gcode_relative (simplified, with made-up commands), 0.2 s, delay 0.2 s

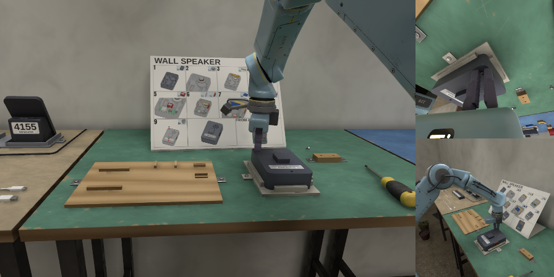R 646 -94 861, -1 0 -100, 83 -56 0, 8. Base. Camera 79 264 1091, 89 -34 -31, -35 -94 3

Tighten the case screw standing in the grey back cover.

G91 G1 X-2.0 Y-0.6 Z0.2 A0.0 B-0.3 C-25.0 S7.2
